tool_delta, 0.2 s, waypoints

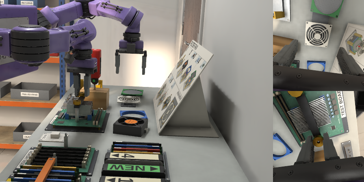R -179 324 1250, 0 100 0, -98 0 18, 25. L -13 280 1455, 0 100 -1, 100 0 -2, 94. Base. Camera 415, 1 24 97, 100 -4 0

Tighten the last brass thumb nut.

R500500500500500541490 L500500500500500500500 B500500500
